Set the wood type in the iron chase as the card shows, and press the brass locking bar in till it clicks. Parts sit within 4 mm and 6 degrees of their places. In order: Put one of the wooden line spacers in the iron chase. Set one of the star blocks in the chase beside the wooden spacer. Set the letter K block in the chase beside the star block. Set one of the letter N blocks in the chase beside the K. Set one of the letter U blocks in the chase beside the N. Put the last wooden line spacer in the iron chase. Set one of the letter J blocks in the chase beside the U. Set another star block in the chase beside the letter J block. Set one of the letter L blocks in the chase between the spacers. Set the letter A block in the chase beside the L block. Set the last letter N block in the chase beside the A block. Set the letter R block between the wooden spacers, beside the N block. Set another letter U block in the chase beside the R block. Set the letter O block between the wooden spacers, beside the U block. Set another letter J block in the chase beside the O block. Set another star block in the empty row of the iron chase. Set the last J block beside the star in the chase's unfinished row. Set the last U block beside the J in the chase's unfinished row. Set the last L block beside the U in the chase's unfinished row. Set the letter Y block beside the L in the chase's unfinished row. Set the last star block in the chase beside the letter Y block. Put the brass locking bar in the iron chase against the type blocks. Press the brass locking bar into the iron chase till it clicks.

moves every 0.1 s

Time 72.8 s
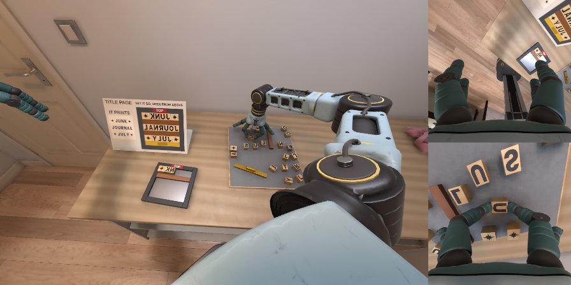C550 R543640383500600500404500529022t519481631i519519632m481594614r481406614e583560323 L387553310500600500581500559112t519566631i519434631m481434631r481566631e401512235 E464550

R498481498500501500500
R489474492500506500500
R478473484500511500500
R464480475500518500500e499494502
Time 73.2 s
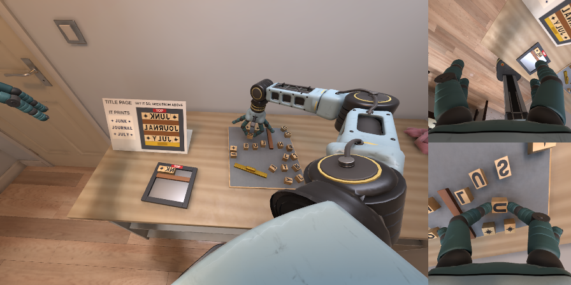C550 R540633381500600500406500535022t519481631i519519632m481594614r481406614e585558322 L387553309500600500581500559112t519566631i519434631m481434631r481566631e401512235 E464550

R454489469500523500500
R448497465500526500500
R446500464500528500500
R446501464500528501500
